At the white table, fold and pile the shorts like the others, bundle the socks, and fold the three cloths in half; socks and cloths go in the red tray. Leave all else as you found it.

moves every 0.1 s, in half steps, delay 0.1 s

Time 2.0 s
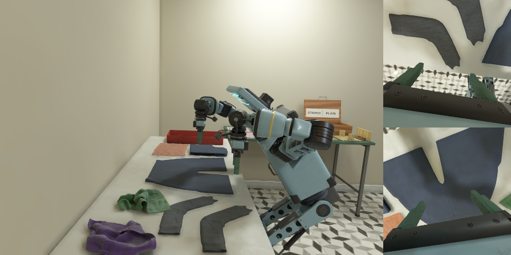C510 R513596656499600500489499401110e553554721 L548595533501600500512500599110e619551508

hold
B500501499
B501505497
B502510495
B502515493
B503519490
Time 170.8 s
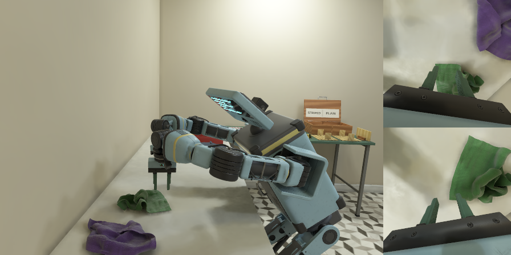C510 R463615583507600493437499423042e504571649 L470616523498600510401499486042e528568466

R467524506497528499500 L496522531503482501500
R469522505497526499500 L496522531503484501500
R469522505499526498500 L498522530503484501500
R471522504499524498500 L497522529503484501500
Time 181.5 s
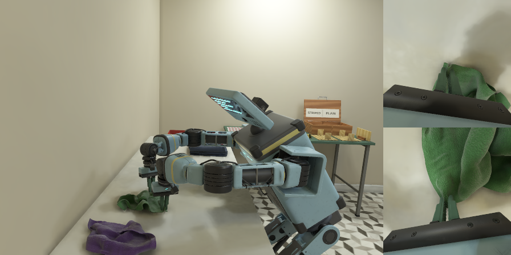C510 R450646585508599487414500449007e501588644 L470646540494599515406499467007e522583473

R499470503497508504500 L497470499497494504500
R497454504498510505495 L496452500498494505495
R499448503498510505500 L498448501498494505500
R498448501496510506500e506466517 L496448500498494505500
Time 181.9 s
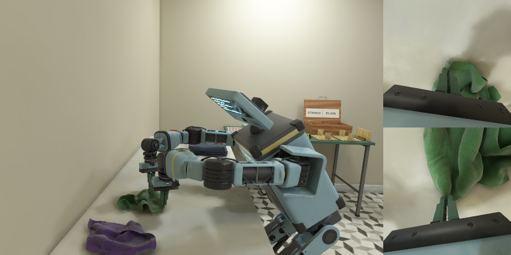C510 R449639585504599485411497454003e502585647 L470639540491599513407496463003e522579473

R496446502496512506500 L493446499498494505500
R496440502496510509500 L491440500497498511500
R496438502494508514500 L490438498494504514500
R492430502492508520500 L484430499493506517500
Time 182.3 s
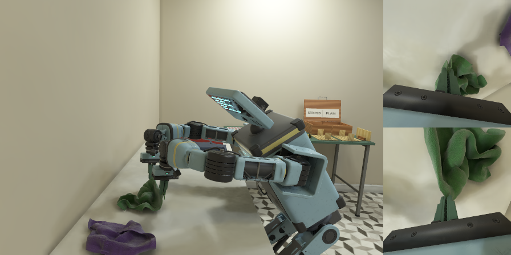C510 R449627585496598482408490461003e503578651 L468627540484598511408489461003e523572473

R490430503492508520500 L479428499492506520500
R488428504492508520500 L476426497490508521500
R486422503492508520500 L472422494493508522500
R484420504493508522500 L470420495493508522500
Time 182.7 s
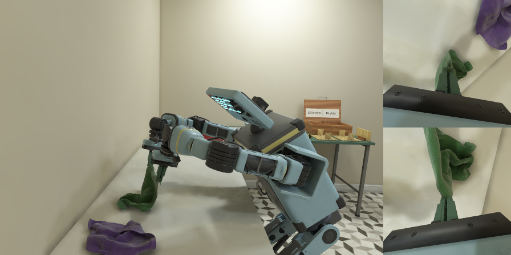C510 R447611586480595477409473468003e506572657 L464611539470595506409474468003e525564474

R483418502491508522500 L470418493491508522500
R482418500492508524500 L470418493492508524500e515456508
R481420498493508526500e515464508 L468418494493508526500e516460505
R482422496496508527500 L467422492493508526500
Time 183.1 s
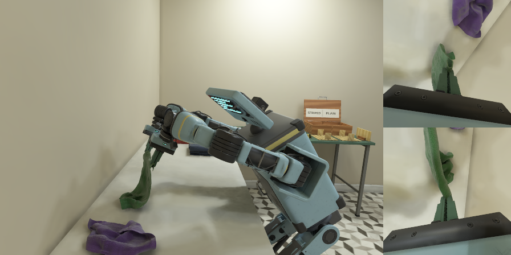C510 R443593586463589473413456475003e508565660 L457593538454589503414457475003e528556475

R479422495496508527500 L466424491493508526500
R478428493495508525500 L465426489495508525500
R478432491494508523500 L467430488495508525500
R479434490494506523500 L469434487496506522500
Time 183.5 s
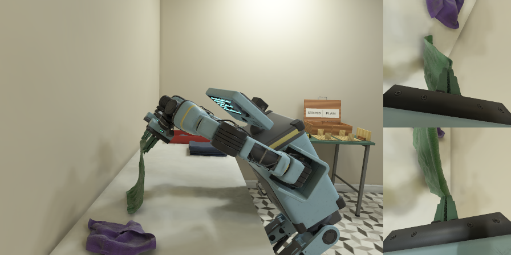C510 R439576585445579473422440482003e511558660 L450576536439579503422440482003e530550476

R478436489496506522500 L469438487496506522500
R478442489497506520500 L469444487495506521500
R480446488497506520500 L470446486495506521500
R481450489496506518500 L471450488496506518500
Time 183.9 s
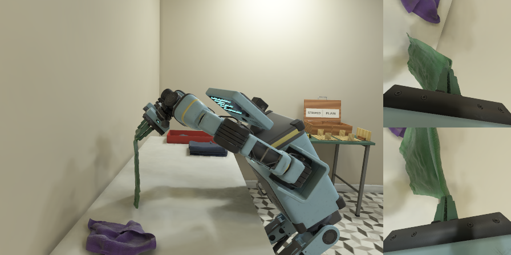C510 R434563583432569474432428488003e512554657 L443563533427568504432428488003e532547476

R484454490496504518500 L474452489498506517500
R484456490498504517500 L474456489497504515500
R484460490497504515500e504482487 L476460488497504515500
R490476494497504508500 L487476493
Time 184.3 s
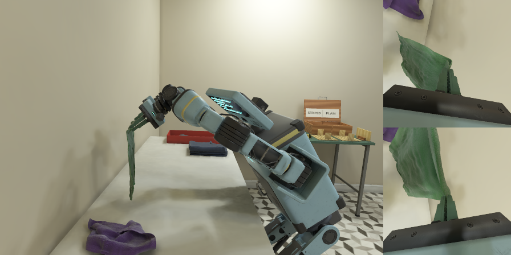C510 R431552581423559474441420492003e512551654 L437552530419559505441420492003e533546476

L496492497
hold
hold
hold
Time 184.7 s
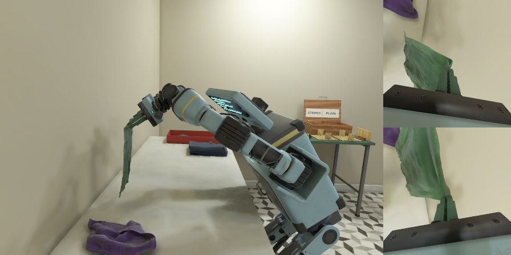C510 R430550580422557475443418493003e513549653 L436550530418557505443418493003e533545476

hold
L500500500
hold
hold
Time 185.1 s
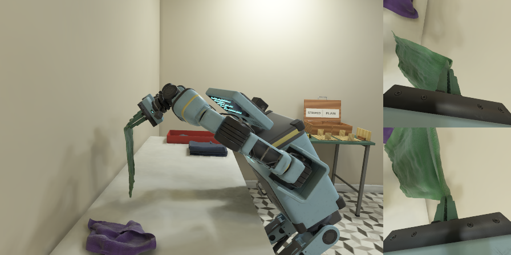C510 R430551580422557475443418493003e513549653 L436550530418557505443418493003e533545476

hold
hold
hold
hold
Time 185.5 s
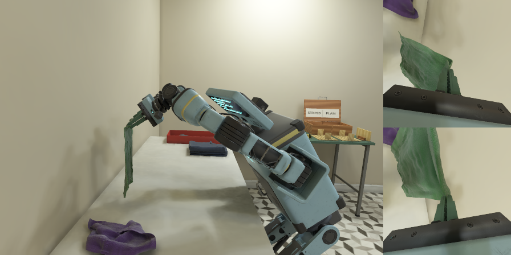C510 R430551580422557475443418493003e513549653 L436550530418557505443418493003e533545476

hold
hold
hold
hold
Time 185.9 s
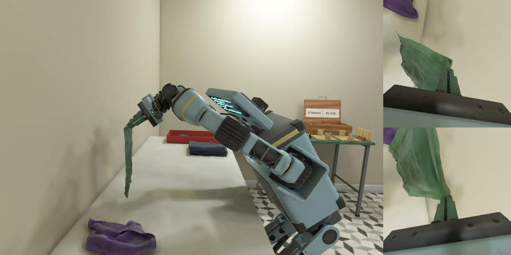C510 R430551580422557475443418493003e513549653 L436550530418557505443418493003e533545476

hold
hold
hold
hold
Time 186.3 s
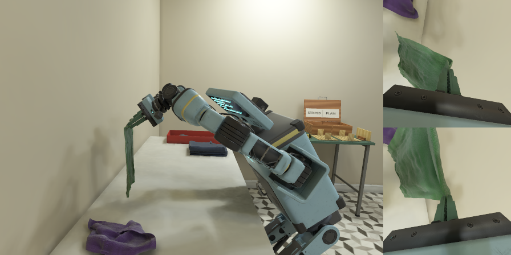C510 R430551580422557475443418493003e513549653 L436550530418557505443418493003e533545476

hold
hold
hold
hold
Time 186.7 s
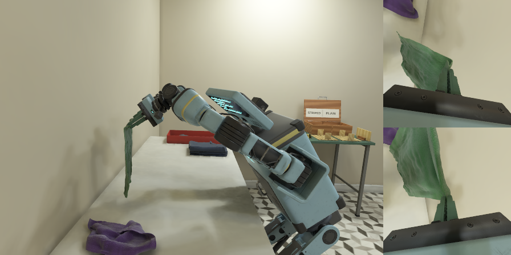C510 R430551580422557475443418493003e513549653 L436550530418557505443418493003e533545476

hold
hold
hold
hold
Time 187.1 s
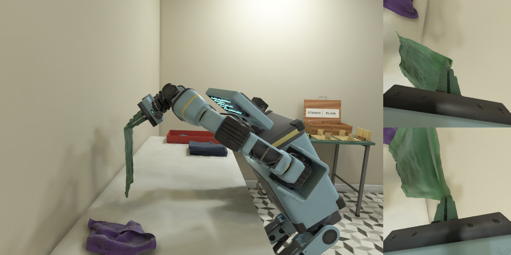C510 R430551580422557475443418493003e513549653 L436550530418557505443418493003e533545476

hold
hold
hold
hold
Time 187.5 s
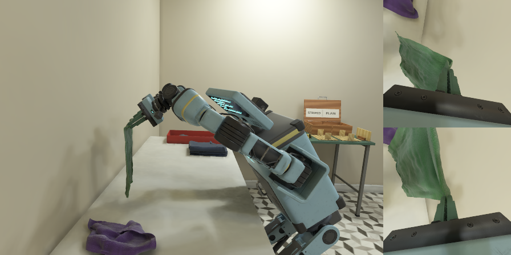C510 R430551580422557475443418493003e513549653 L436550530418557505443418493003e533545476

hold
hold
hold
hold
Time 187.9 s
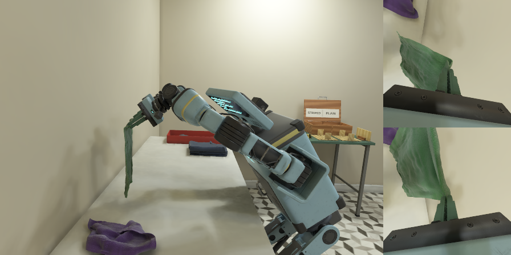C510 R430551580422557475443418493003e513549653 L436550530418557505443418493003e533545476

hold
hold
hold
hold
R493520499 L493520499
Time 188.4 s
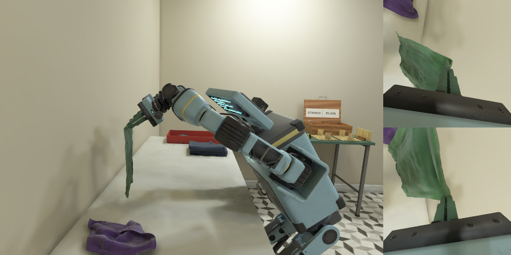C510 R430551580422557475443418493003e513549653 L436550530418557505443418493003e533545476

R487540497 L487540497
R483550498 L483550498501500497500
R487548497501500497500 L487548497e495514494
R503542501500500496500 L503542501501500497500
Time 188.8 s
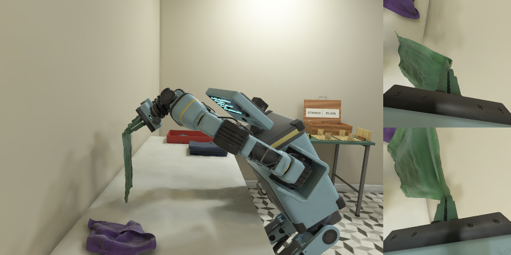C510 R428558580422557475443418493003e511552654 L434557529418558505442419493003e531549475

R517538502501500493500 L519538502500502496500
R526536502501500493500 L525536501501500493500
R528536501501500493500 L526536502500500491500
R529538503501500493500 L526538502500500491500
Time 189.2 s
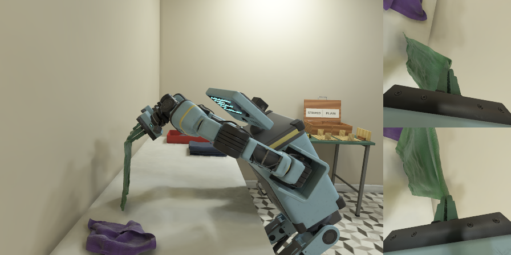C510 R430566580425561475439421493003e511555656 L437566529421560506439421493003e532551472

R530540505502500490500 L530538502502500490500
R533540503502500490500 L533538503502500490500
R537540501501500488500 L537540501502500490500
R538540503501500488500 L539542502501500488500
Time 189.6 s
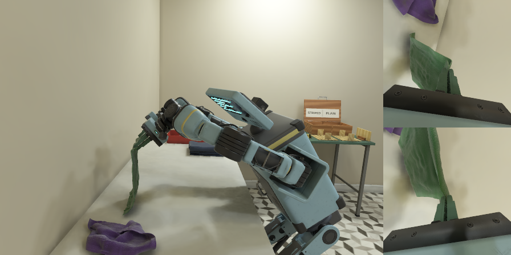C510 R437575581429566476434425492003e511558660 L443575530425566506434425492003e532552469

R542542503501500488500 L542544503501500488500
R545546504503500487500e506502515 L545546504503500487500
R547548505502500486500 L547546503502500486500
R551546503502500486500 L550546501502500486500e510502484
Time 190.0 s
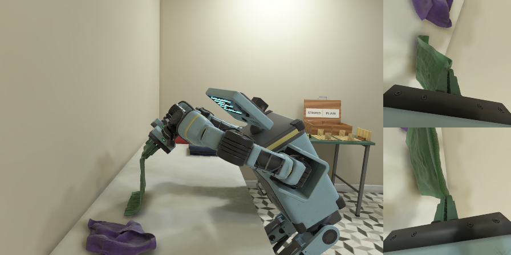C510 R446585581435572476428431491003e512559664 L452584531431572507428431491003e534555464

R554550504502500486500 L554550504502500486500
R555550503502500486500 L554550504502500486500
R558552504502500483500 L556552505502500483500
R558552504502500483500 L558554504502500483500
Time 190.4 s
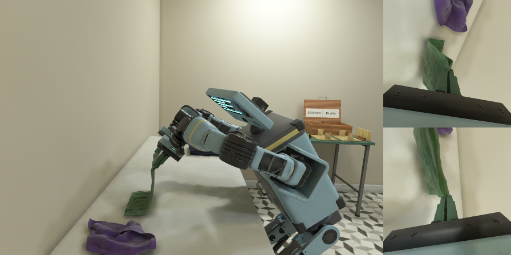C510 R458595582442578477421439491003e513562667 L464595531438578508421439490003e536556461

R557552502503500485500 L558554504502500486500
R558554504502500483500 L558554504501500484500
R558554504502500483500e500514509 L557554502502500483500
R558556504502500483500e500510504 L557556502502500483500
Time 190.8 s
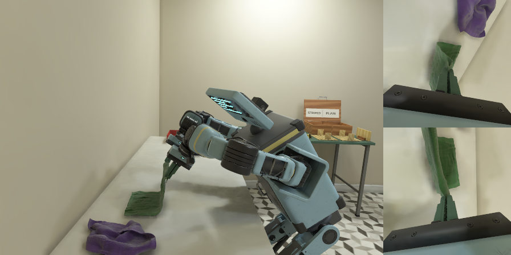C510 R470607583452585479415449490003e513565669 L477607532448585509415449490003e536560457

R557554502502500483500e500512504 L555554503502500481500e502512490
R555552503502500481500 L554552504502500481500e501512493
R554550504502500481500 L552550505502500483500e500518491
R551550503501500484500 L553550502502500483500e500520491
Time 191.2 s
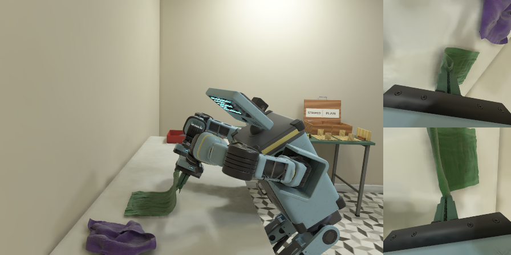C510 R483619583463591480409461489003e513568671 L489619533459591511409460489003e537564455

R550546501502500486500 L550548501502500483500e500520491
R548542502502500486500 L548544502502500486500e499518494
R547542503502500486500 L547542503502500486500
R544540502502500486500 L544538502502500486500
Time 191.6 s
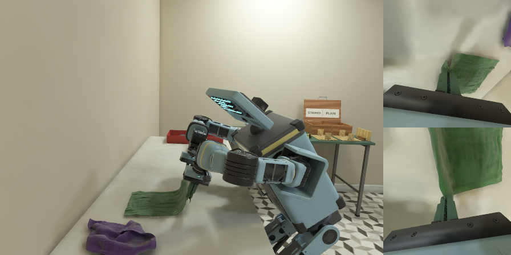C510 R494629584474595481405471489003e512572671 L500629533470595512405472488003e537568453

R543536500502500486500 L541536501503500487500
R541532501502500486500 L540532500503500487500
R541530501503500487500 L540530500503500487500
R538528500503500487500 L538528500501502488500
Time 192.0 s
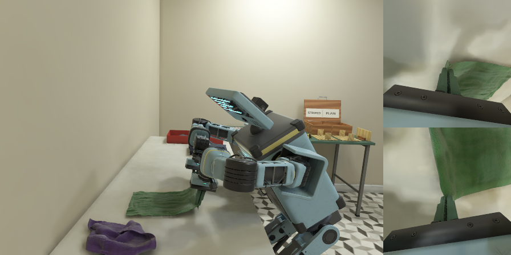C510 R503637584484597482402482488003e511577670 L509637533480597513403481488003e537572452

R538526499501500488500 L538528500501502488500e499512498
R536526500501500488500 L537528501501500488500e499510498
R534524501502500490500 L534524501501500488500e499510498
R521514501501500493500 L521514501501500493500
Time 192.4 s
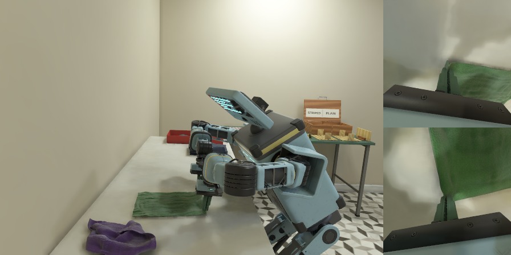C510 R512643584492598483401490488003e510580669 L518643533488598514401490488003e537575451

R507504501
R500500500 L502502499
hold
R500500500500500500510 L502502499499500498510
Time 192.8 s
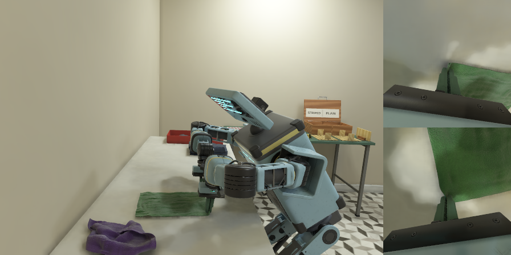C510 R514645584495598483401493488003e510581669 L520645534491598515401493488003e537576451

R503500501502500499507 L503502501501500497506
R507500501501500497517 L505500502501500497513
R509498500500500496500 L509498500500500496500
R510498502500500496527 L510498502500500496523
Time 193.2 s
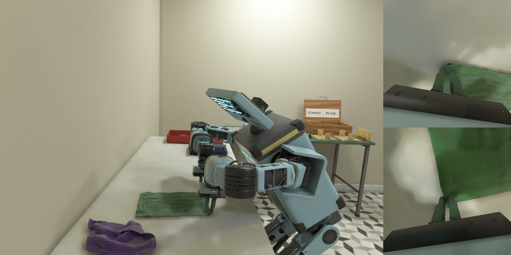C510 R515645584496599484401494488017e510581669 L521645534493599515401494488021e537576451

R510498502502500495500 L510498502502500495500
R512498501501500493510 L512498501502500495510
R510498502 L510498502500500496500
R508498503500500496500e502490499 L508498503500500496500
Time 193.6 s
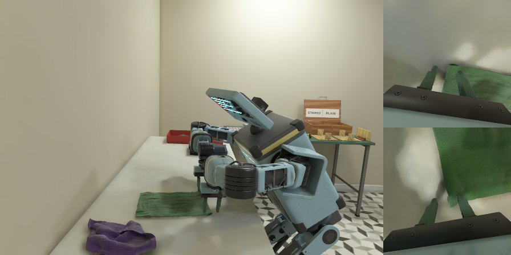C510 R518645584501599484401499488046e510581669 L524645534496599516401498488046e537577451

R504498500e500490500
Re499498498
hold
L500498500
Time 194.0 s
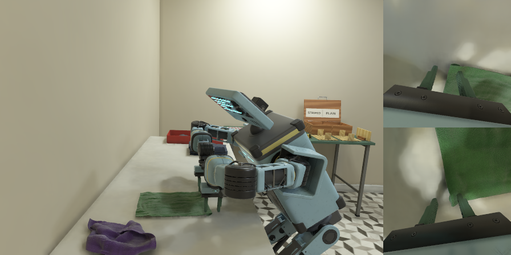C510 R518644584502599484401500488046e510580669 L525644534498599516401500488046e537577451

hold
hold
R498478501 L497478499
R496456500 L496456500
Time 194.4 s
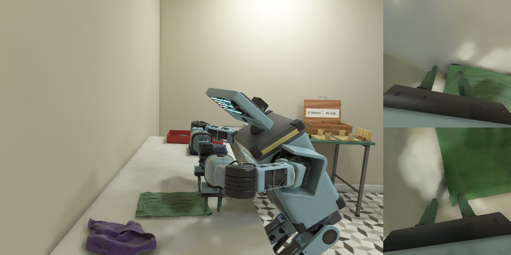C510 R518644585502599485401500488046e510580669 L525644534498599515401500488046e537577451

R490448498 L493448499
R486452498 L486450498
R476452497 L474452498e505472502
R465452498 L465452498e503474505
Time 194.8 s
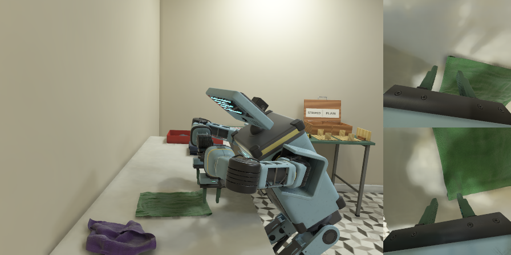C510 R516633584502599484401500488046e511575670 L522633534498599516401500488046e538572450

R451450496500502500500 L451452496500502500500e500476509
R440452497 L437454496
R430460495 L426460495
R423468495e495488487 L421466496499502498500
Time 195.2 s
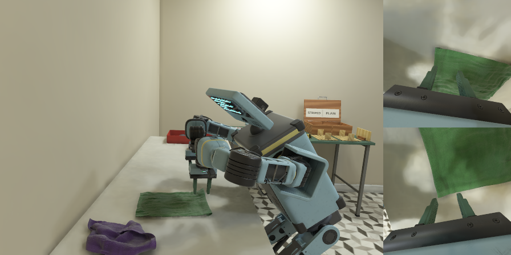C510 R505622584502599484401500489046e511571669 L510622533498599516401500489046e538567452

R421476496500502500500e494490483 L419476496
R424484496e492494480 L423484495
R427490497 L426492495
R434496498 L433496496
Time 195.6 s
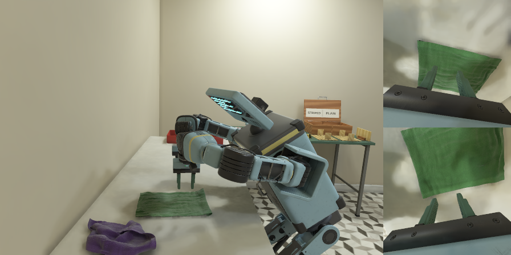C510 R488617583502599484401501490046e510569665 L493617532499599516401501490046e534566458

R461498498 L459498499
hold
hold
R500500500501502502500
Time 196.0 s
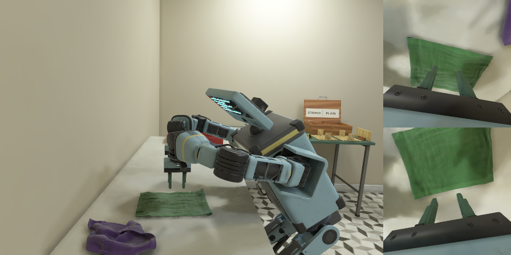C510 R481617583502599484401501490046e508570662 L486617532499599516401500490046e531567461

L499500498
R500500500500500500500
R502504499 L500504500
R504520495 L506520499
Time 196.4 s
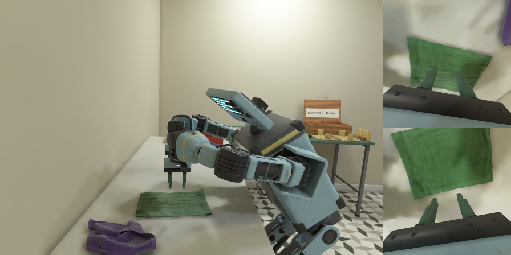C510 R481617583501599485400500490046e508570662 L485617532498599516401500490046e531567461

R505542493500498500500 L509542495
R504558491500496500500 L510558493500498500500
R504568491 L511568495500496500500e503524487
R504572494500498500500 L507572496
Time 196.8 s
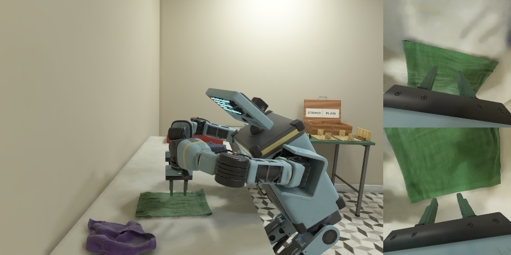C510 R482627581502599485401500489046e507574662 L487627531498599516401500489046e531571459

R504572498 L502570499
R502564499 L500564500
R500550500 L501552502
R500528500 L502528499
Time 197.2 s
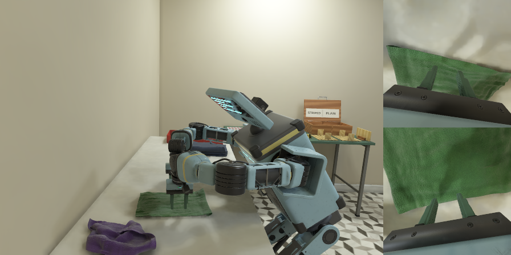C510 R482641580502599485401500488046e506581661 L488641531498599516401500488046e531577458

L500508500
L500500500
hold
R500502500
R500508500 L500508500
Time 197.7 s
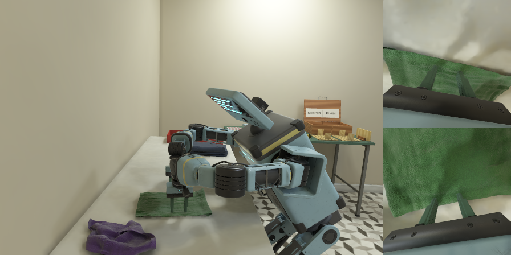C510 R482643580502599485401500488046e506583661 L488644531498599516401500488046e530579458

R501514502e500500500 L500514500
R500518500 L500518500
R500516500 L500516500
R500510500 L500510500
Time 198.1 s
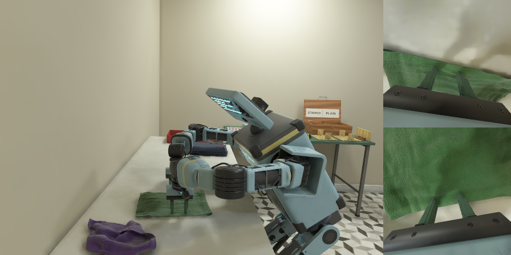C510 R482646580502599485401500488046e506584661 L488646531498599516401500488046e530581459

hold
hold
R500510500500500500490 L500510500500500500490
R500510500500500500490 L500510500500500500490
L500510500500500500490
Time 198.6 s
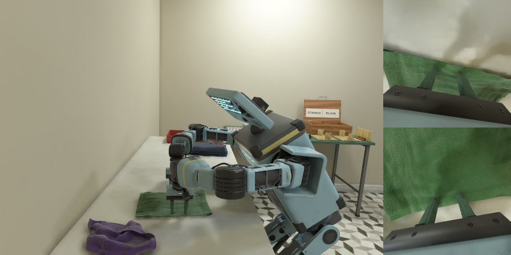C510 R482646580501599484401499488039e506584661 L488646531498599515401500488040e530581459

R498510501501500497503 L499510498500500500503
R498510501499500498496 L499510498500500500496
hold
hold
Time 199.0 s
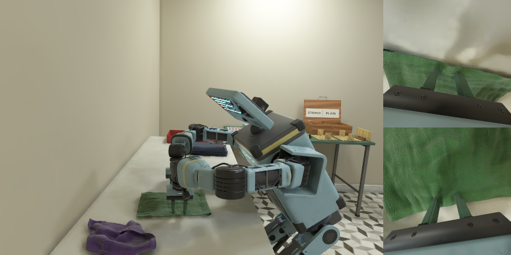C510 R482646580501599484401499488033e506584661 L488646531498599516401500488034e530581459

hold
R501510502502500499492 L497510499500500500492
hold
hold
